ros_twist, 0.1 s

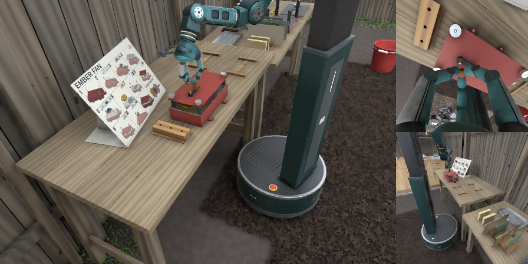R 172 523 992, -1 -1 -100, 31 -95 1, 10, tips 0 -13 152, 12 7 152, -12 7 151. Base. Camera -592 1151 1543, 59 -50 -64, -68 -73 -6

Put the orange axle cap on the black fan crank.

twist: {linear: {x: -0.002, y: 0.005, z: -0.059}, angular: {x: 0.00, y: 0.00, z: 0.00}}
gripper: {position: 0.000}
thumb: {thumb_x: 0.000, thumb_y: 0.000, thumb_z: 0.000}
index: {index_x: 0.000, index_y: 0.000, index_z: 0.000}
middle: {middle_x: 0.000, middle_y: 0.000, middle_z: 0.000}
cmd_vel: {linear: {x: 0.000, y: 0.000}, angular: {z: 0.00}}
